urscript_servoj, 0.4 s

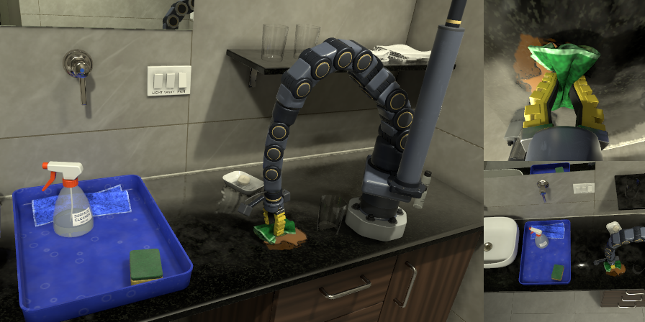R joints -32 18 -9 30 34 7 140, 251 177 844, -13 -11 -98, 78 -63 -3, 8. Camera 97 1122 1462, 24 -87 -42, -95 -31 10
servoj([-0.5526, 0.3075, -0.1547, 0.5183, 0.5976, 0.1198, 2.4483])
rq_move(231)

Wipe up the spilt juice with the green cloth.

servoj([-0.7369, 0.3006, -0.1045, 0.5486, 0.6694, 0.0874, 2.4738])
